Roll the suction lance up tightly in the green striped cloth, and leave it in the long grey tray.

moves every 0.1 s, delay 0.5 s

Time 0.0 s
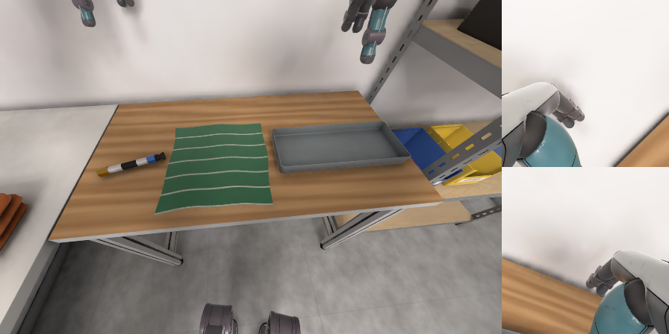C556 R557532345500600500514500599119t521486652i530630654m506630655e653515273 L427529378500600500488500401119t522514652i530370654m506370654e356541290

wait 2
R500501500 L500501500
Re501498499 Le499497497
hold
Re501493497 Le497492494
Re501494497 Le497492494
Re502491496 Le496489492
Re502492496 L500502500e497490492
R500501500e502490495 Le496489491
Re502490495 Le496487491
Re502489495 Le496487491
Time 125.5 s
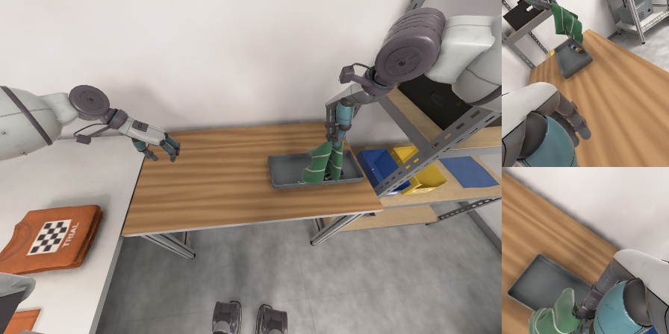C556 R568594338504592462492538592000t519548653i528563655m505560655e662521266 L424630351500600500400500493044t521475653i530410654m506410654e339546263

hold
hold
hold
hold
hold
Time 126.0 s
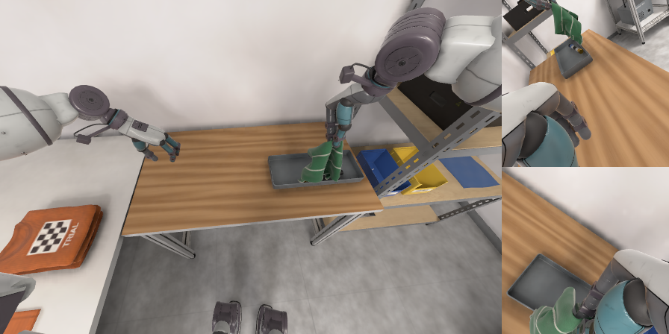C556 R568594338504592462492538592000t519548653i528563655m505560655e662521266 L424630351500600500400500493044t521475653i530410654m506410654e339546263

hold
hold
hold
hold
hold
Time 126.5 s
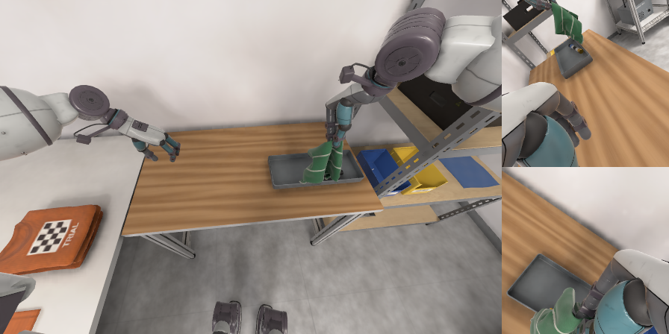C556 R568594338504592462492538592000t519548653i528563655m505560655e662521266 L424630351500600500400500493044t521475653i530410654m506410654e339546263

hold
hold
hold
hold
hold
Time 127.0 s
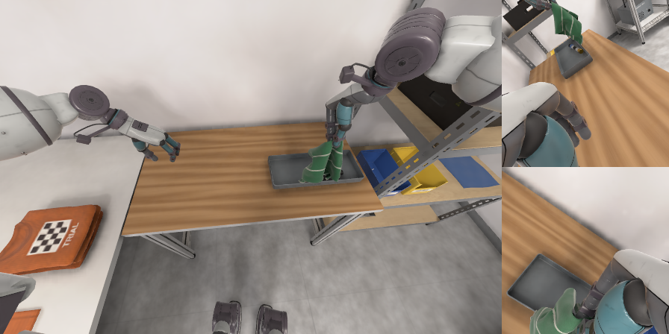C556 R568594338504592462492538592000t519548653i528563655m505560655e662521266 L424630351500600500400500493044t521475653i530410654m506410654e339546263

hold
hold
hold
hold
hold
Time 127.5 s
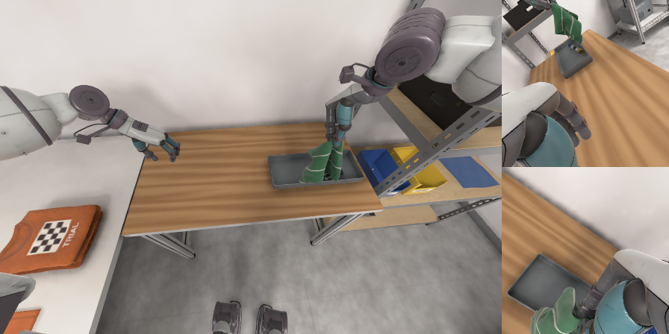C556 R568594338504592462492538592000t519548653i528563655m505560655e662521266 L424630351500600500400500493044t521475653i530410654m506410654e339546263

R492499500
R483497501e491494514
R469495501e484490524
R460493502499500500500e477489532
R452492502e472488537
R450494502499501500500e470489538
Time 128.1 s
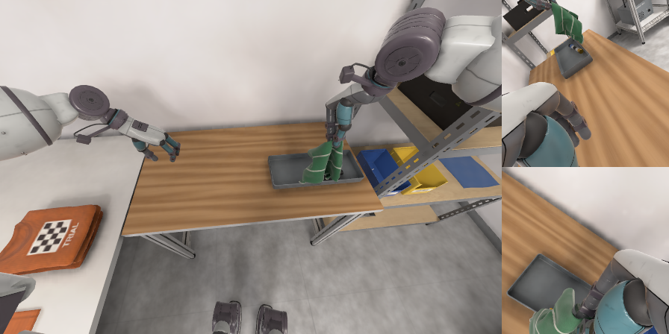C556 R568594338504592462492538592000t519548653i528563655m505560655e662521266 L424630351500600500400500493044t521475653i530410654m506410654e339546263

R449494501e469491537
R450494501e467489535
R451498499
R453500498
R453502497
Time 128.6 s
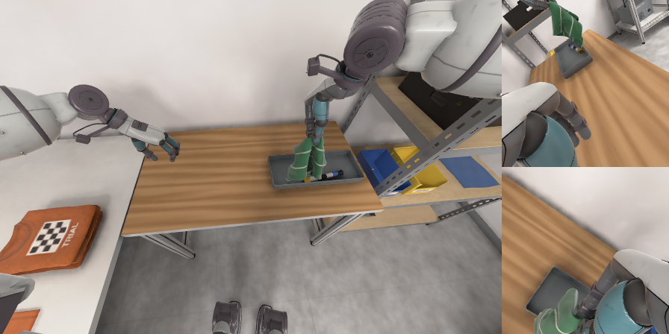C556 R550591338504592461492539592000t519548653i528563655m505560655e653516279 L424629351500600500400500493044t521475653i530410654m506410654e339546263

R454503497e465496528
R454504497500500501500e462496527
R454504497e463497525
R454505495e460501525
R455504496e459500523
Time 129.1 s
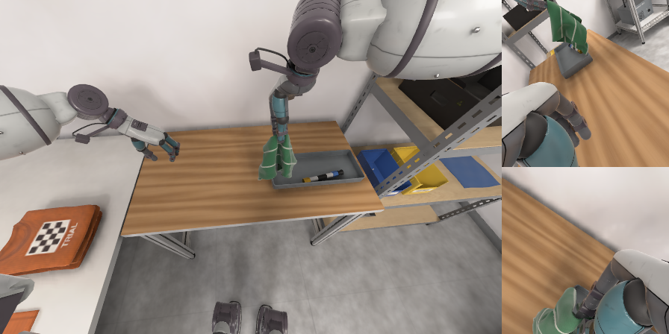C556 R525589338504592461493539592000t519548653i528563655m505560655e636512297 L424629351500600500400500493044t521475653i530410654m506410654e339546263

R456505496e459500521
R458504497e462500518
R467503497
R478502498
R490501499
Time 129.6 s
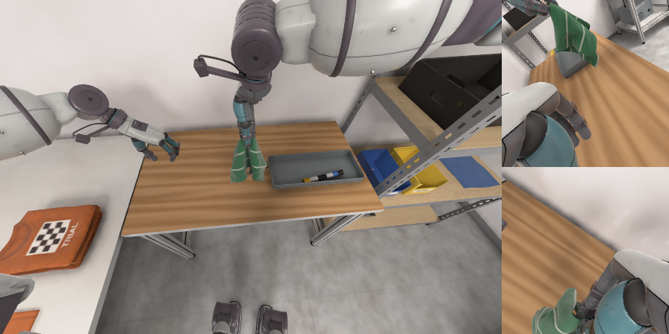C556 R501591337503592461493539592000t519548653i528563655m505560655e617510311 L424629351500600500400500493044t521475653i530410654m506410654e339546263

hold
hold
hold
hold
hold
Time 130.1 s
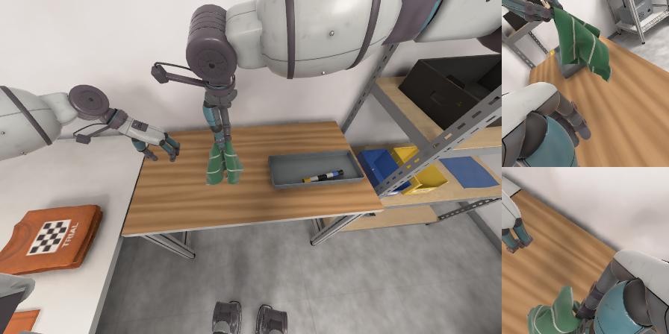C556 R485594335504592461493539592000t519548653i528563655m505560655e600511319 L424630351500600500400500493044t521475653i530410654m506410654e339546263

hold
hold
hold
hold
hold
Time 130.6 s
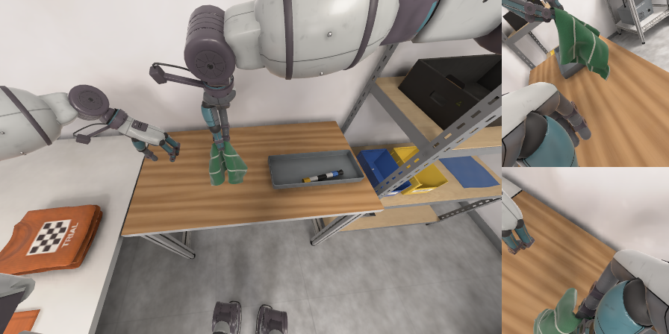C556 R485594335503592461493539592000t519548653i528563655m505560655e599511319 L424630351500600500400500493044t521475653i530410654m506410654e339546263

hold
hold
hold
hold
hold
